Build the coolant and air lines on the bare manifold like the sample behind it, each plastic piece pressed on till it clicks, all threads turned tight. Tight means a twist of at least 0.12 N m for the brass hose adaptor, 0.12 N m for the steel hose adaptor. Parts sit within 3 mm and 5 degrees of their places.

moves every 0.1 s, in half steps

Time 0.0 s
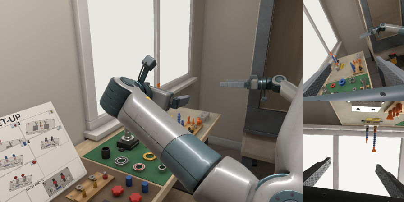C518 R598574557413509549450488414128e691591450 L511548424542522588587520454128e546562315

R502498499 L504498498
B499503500
B495512500
B490523500
L499498492 B485534501
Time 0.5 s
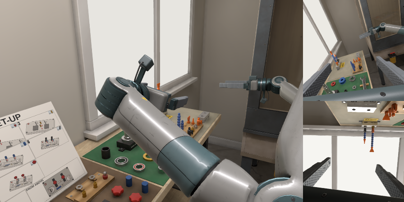C518 R595574552413509549450488414128e688591446 L508547419542522588587520454128e544562311

B481543501
B477551501
B475556501
B474558501
B475558501
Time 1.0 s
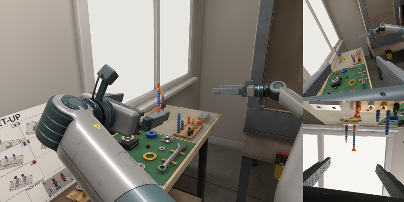C518 R578574523413509549451489414128e673591419 L492548389541522588587519455128e529562284

R505500502 B476556501
B477552500
B480545500
B484536501
B489526501
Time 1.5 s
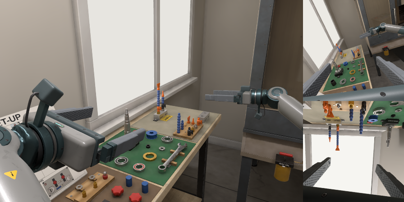C518 R565573499413509548451489414128e659591394 L478548365541521589587519455128e515562259

B493515500
hold
hold
hold
hold
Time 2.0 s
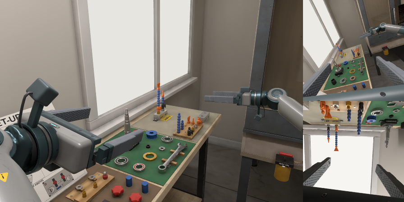C518 R564574498413509549451488414128e657591391 L478547364541522588587520455128e513562255

hold
hold
hold
hold
hold
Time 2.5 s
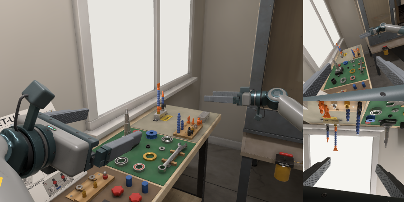C518 R564574497413509548451489414128e657591391 L477548363541522589587519455128e513562255

hold
R502498499
hold
hold
hold
